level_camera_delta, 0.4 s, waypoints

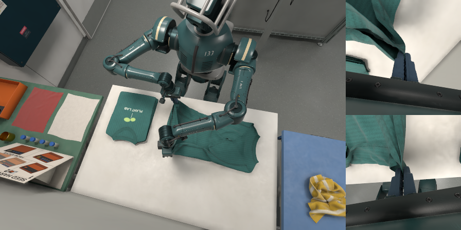R -41 929 442, 20 97 -12, -95 23 22, 4. L -81 893 129, -6 97 -22, 5 -22 -97, 2. Base. Camera 1886, -6 93 35, 100 6 0

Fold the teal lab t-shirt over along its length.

R527444496499501508499 L499447488491511498498 B500500500
